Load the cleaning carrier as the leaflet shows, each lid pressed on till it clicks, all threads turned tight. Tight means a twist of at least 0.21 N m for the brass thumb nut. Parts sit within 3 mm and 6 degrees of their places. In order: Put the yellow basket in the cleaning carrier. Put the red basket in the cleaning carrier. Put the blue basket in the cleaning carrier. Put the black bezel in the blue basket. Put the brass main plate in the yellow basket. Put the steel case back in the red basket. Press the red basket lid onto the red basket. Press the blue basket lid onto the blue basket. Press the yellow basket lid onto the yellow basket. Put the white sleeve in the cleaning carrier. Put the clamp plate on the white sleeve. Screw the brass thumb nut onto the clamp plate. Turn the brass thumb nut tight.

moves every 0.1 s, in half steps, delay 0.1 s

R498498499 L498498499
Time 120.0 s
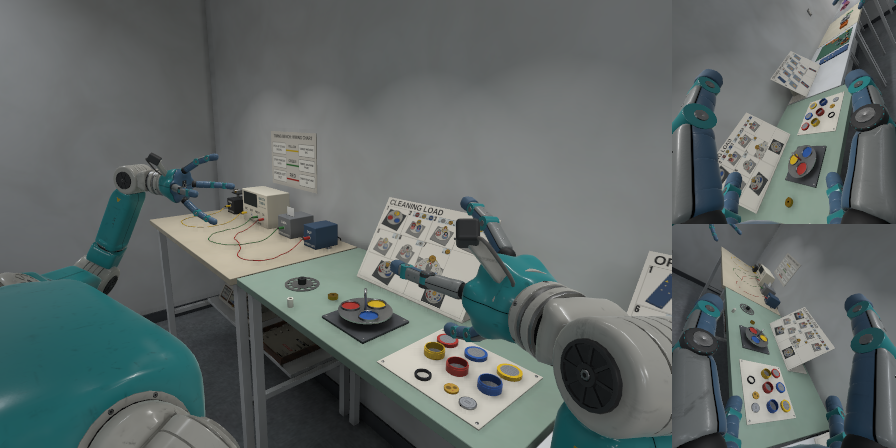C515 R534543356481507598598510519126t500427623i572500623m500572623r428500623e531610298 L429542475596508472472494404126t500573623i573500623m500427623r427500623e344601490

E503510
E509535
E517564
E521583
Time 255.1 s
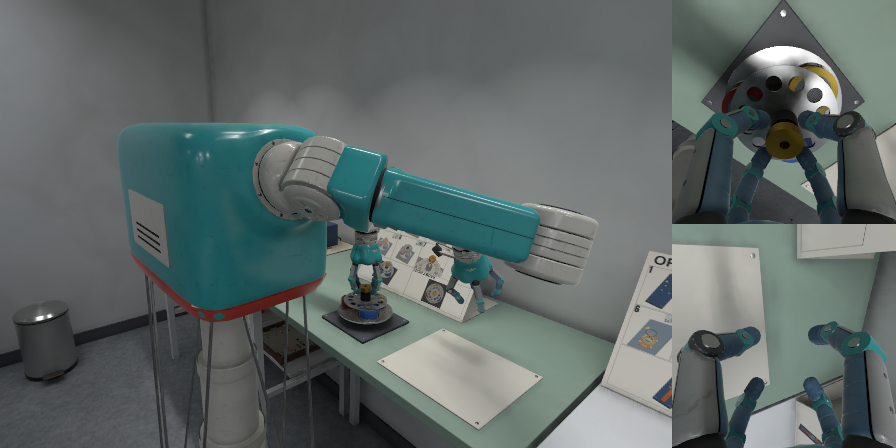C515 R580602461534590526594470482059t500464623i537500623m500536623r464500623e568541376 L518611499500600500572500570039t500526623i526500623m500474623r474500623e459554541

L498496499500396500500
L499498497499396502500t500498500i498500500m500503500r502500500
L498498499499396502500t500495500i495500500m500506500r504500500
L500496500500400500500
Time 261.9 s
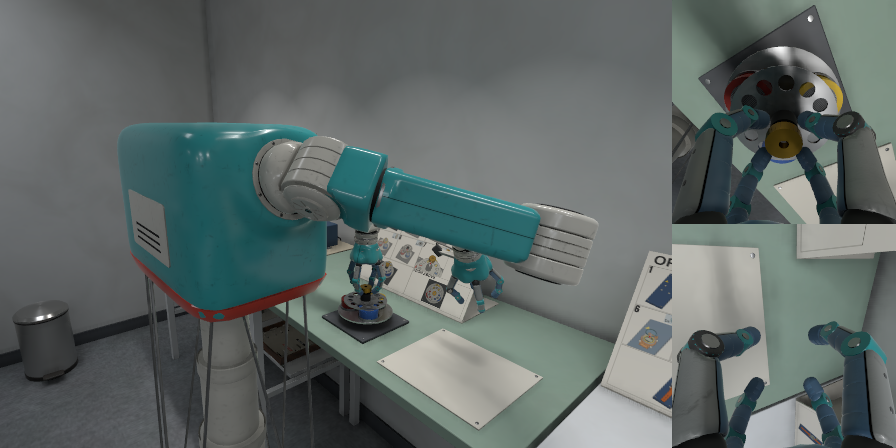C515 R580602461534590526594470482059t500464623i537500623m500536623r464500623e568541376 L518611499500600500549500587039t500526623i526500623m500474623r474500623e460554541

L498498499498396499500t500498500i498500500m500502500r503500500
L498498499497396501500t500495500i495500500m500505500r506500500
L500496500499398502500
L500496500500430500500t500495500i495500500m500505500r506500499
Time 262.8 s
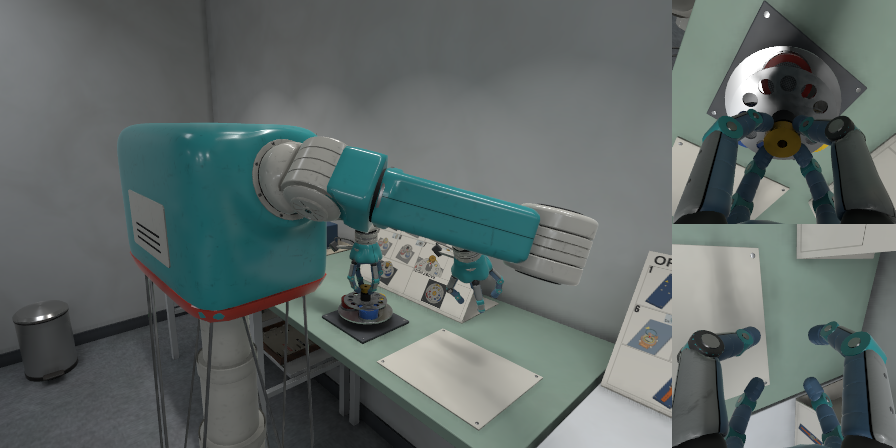C515 R580602461534590526594470482059t500464623i537500623m500536623r464500623e568541376 L518611499500600500452500588028t500520623i521500623m500478623r480500624e457562538

L498498499501578498500i483500492m500517493r517500492
L498498499501600498500m500516493r516500492
L497498498503604499500
L497498498503604499500
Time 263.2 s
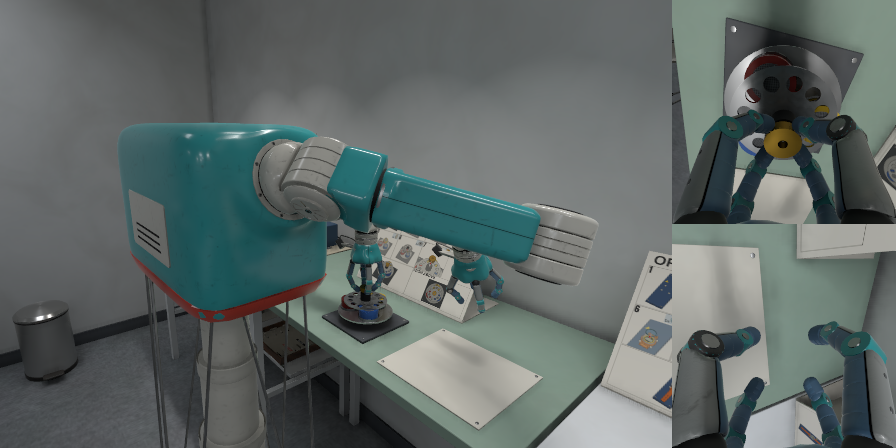C515 R580602461534590526594470482059t500464623i537500623m500536623r464500623e568541376 L518611499501600500499500600026t500519622i520500623m500479623r481500623e458558540

L497498498502606501500
L496498500500606500500
L496498500500604500500
L496498500503604499500
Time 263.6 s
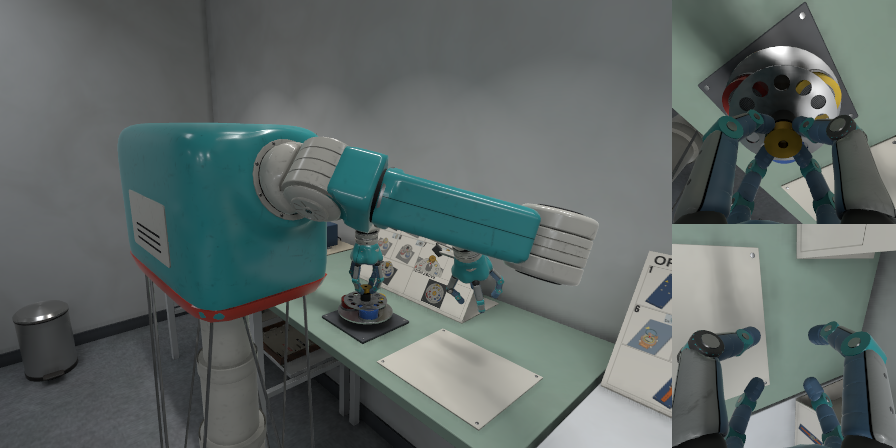C515 R580602461534590526594470482059t500464623i537500623m500536623r464500623e568541376 L518611499500600500578500563026t500519622i520500623m500480623r481500623e460551542

L496498500503606499500e505484503
L496498500500606500500
L497498501500604500500
L497498501501604498500
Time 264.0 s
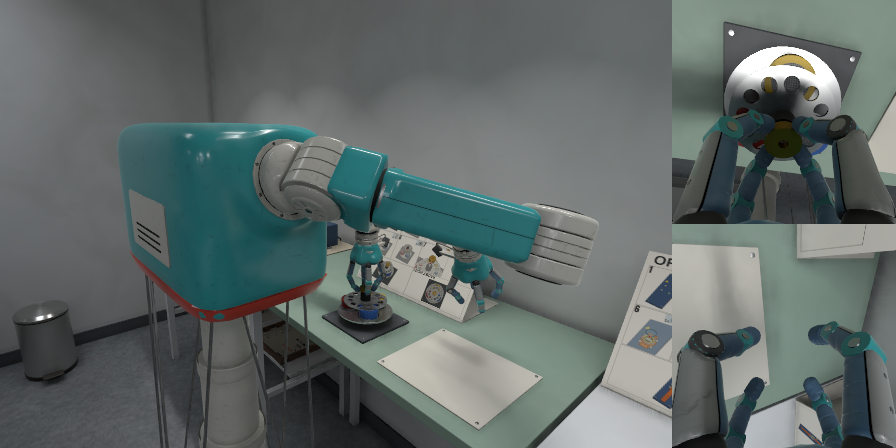C515 R580602461534590526594470482059t500464623i537500623m500536623r464500623e568541376 L518611498500600500600500498026t500519622i520500623m500480623r481500623e462548543

L497498501501604498500
L496498502503604499500
L496498502503606499500
L497500501501606498500
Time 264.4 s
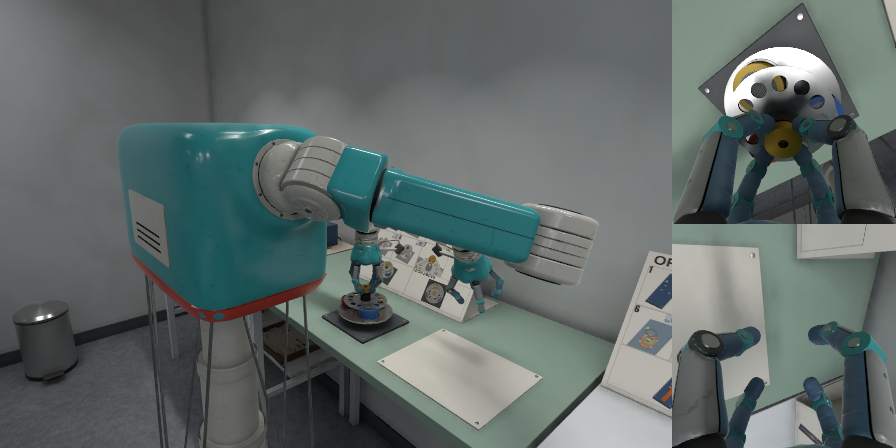C515 R580602461534590526594470482059t500464623i537500623m500536623r464500623e568541376 L518612498500600500568500427026t500519622i520500623m500480623r481500623e463544543

L497500501501604498500
L497498501500604500500
L499500502502606501500
L499500502501606498500
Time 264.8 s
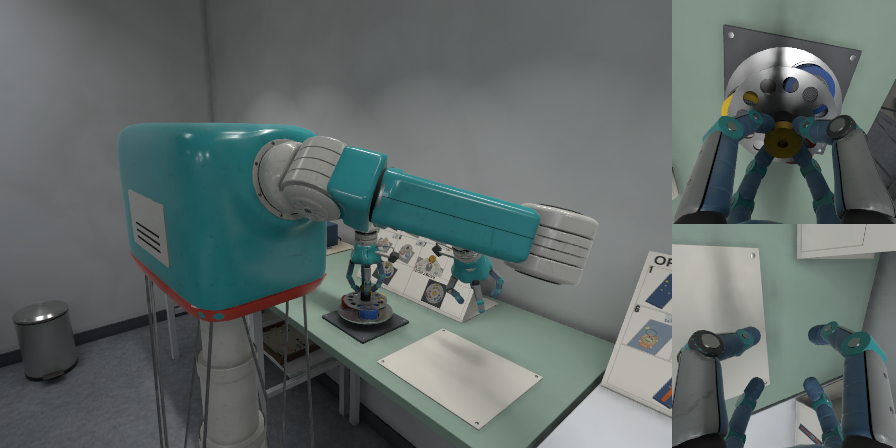C515 R580602461534590526594470482059t500464623i537500623m500536623r464500623e568541376 L518612498500600500485500401026t500519622i520500623m500480623r481500623e464539543

L499500502501604498500
L499500502501604498500
L500500500500604500500e501498498
L498500499502606501500
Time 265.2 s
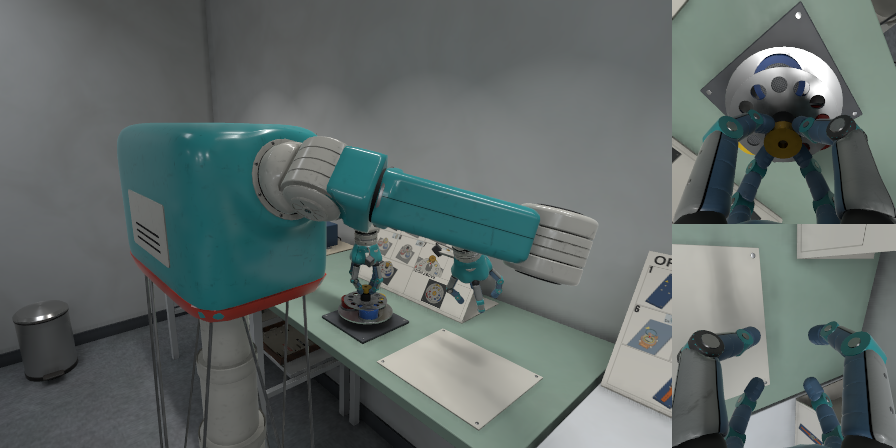C515 R580602461534590526594470482059t500464623i537500623m500536623r464500623e568541376 L518612499501600500425500434026t500519622i520500623m500480623r481500623e465537543

L498500499501606498500t500491496i486500494m500513495r513500494
L498500499501604498500t500496499i494500498m500506498r506500498
L498500499501602498500t500501500i501500500m500499500r499500500
L498500499500570500500t500502500i502500500m500498500r498500500
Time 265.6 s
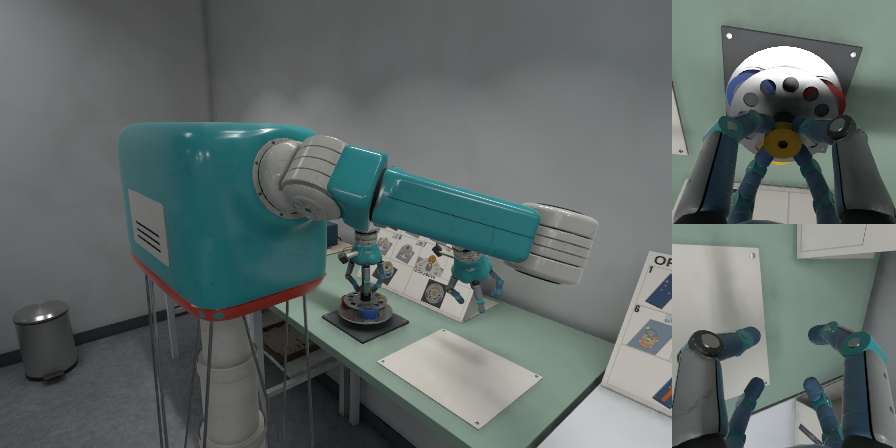C515 R580602461534590526594470482059t500464623i537500623m500536623r464500623e568541376 L518612499501600500402501517027t500520623i521500623m500479623r481500623e465535543

Lt500503500i503500500m500497500r497500500
L498500499500504500500t500504500i503500500m500497500r497500500
hold
L499496497500498500500r497500500
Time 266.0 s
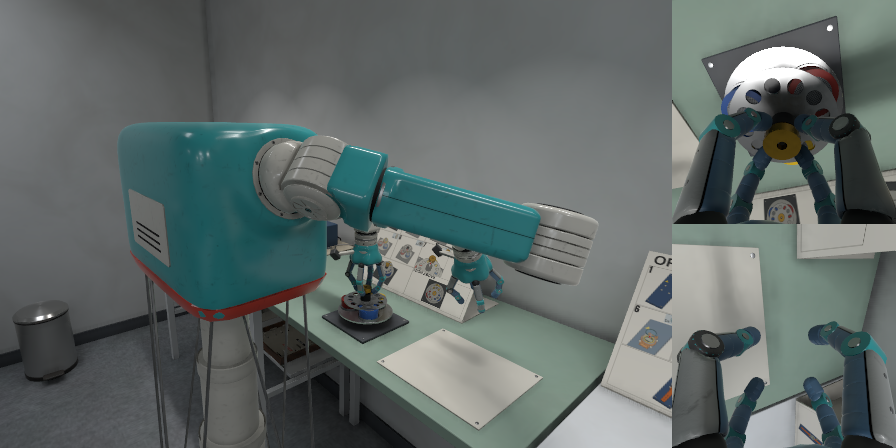C515 R580602461534590526594470482059t500464623i537500623m500536623r464500623e568541376 L518612499500600500407500538034t500523623i524500623m500476623r477500623e465535543

L499496497500464500500t500502500i501500500r497500500
L499496497500422500500i501500500
L498498499500400500500m500499500
L498498499499396502500
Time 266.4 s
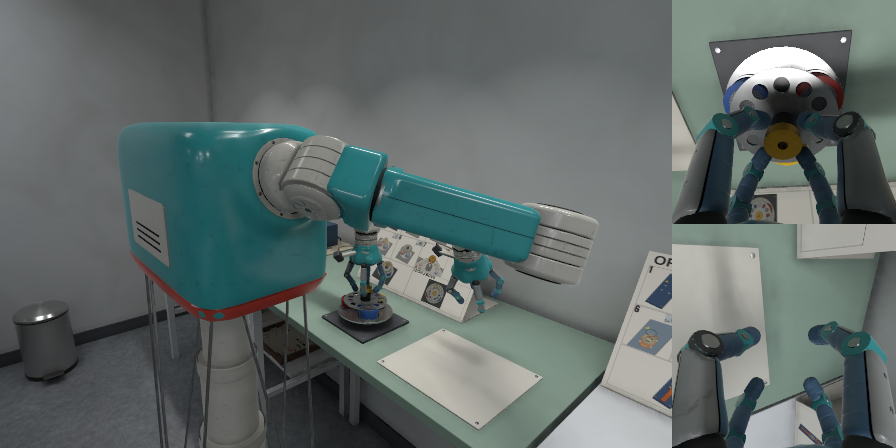C515 R580602461534590526594470482059t500464623i537500623m500536623r464500623e568541376 L518612499500600500400500510037t500525623i525500623m500475623r475500623e465535543

L498496499499396502500
L500496500500396500500
L498498499500396500500
L498498499500396500500e491520504
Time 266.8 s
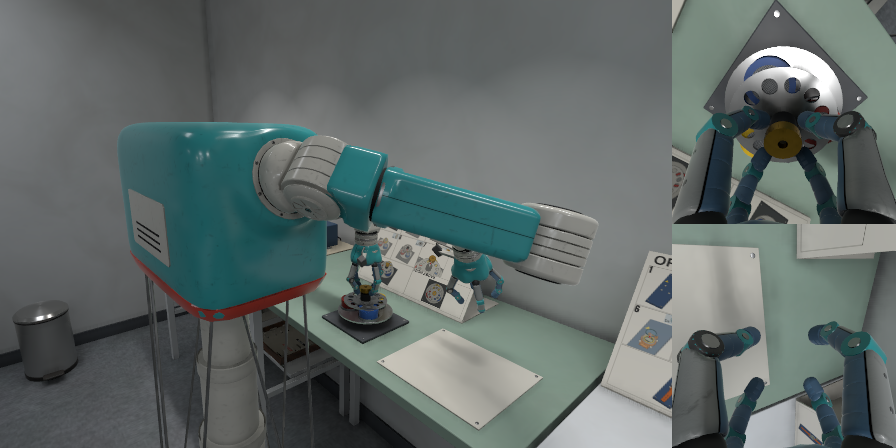C515 R580602461534590526594470482059t500464623i537500623m500536623r464500623e568541376 L518612499500600500430500428039t500526623i526500623m500474623r474500623e465538543

L498496499498394499500
L498498499498394499500
L500498500499396502500
L498496499499396502500
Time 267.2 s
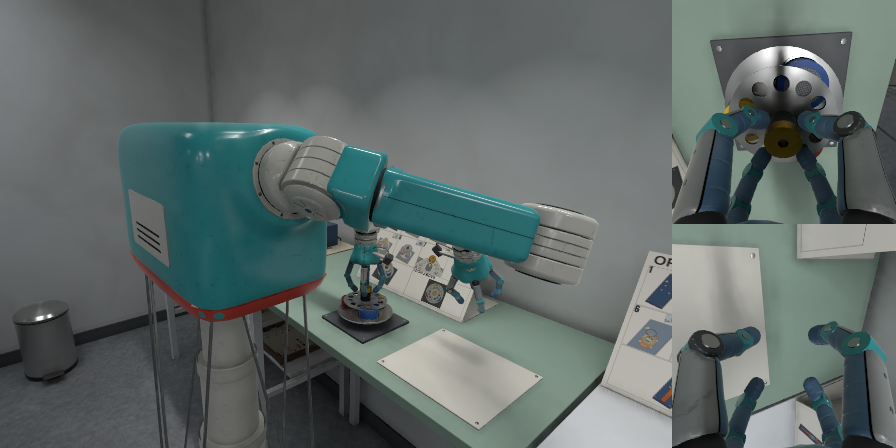C515 R580602461534590526594470482059t500464623i537500623m500536623r464500623e568541376 L518612499500600500503500400039t500526623i526500623m500474623r474500623e463542543

L498496499500396500500
L498498499500394500500
L498498499500394500500
L498498499500396500500
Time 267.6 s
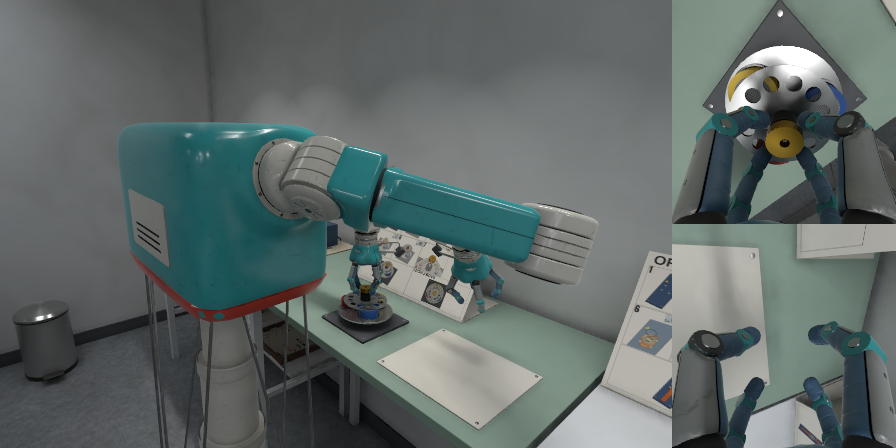C515 R580602461534590526594470482059t500464623i537500623m500536623r464500623e568541376 L518612499500600500567500425039t500526623i526500623m500474623r474500623e463544543

L499496497498396499500
L501496498497396501500
L498498499499396502500
L498498499500396500500
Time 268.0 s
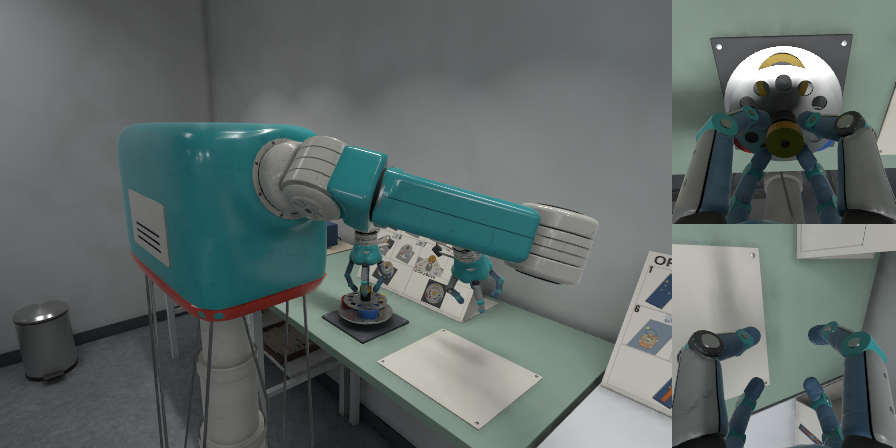C515 R580602461534590526594470482059t500464623i537500623m500536623r464500623e568541376 L518612499500600500600500506039t500526623i526500623m500474623r474500623e461549543

L498498499500396500500
L498496499499394502500
L498496499499394502500e492530490
L500498500500396500500
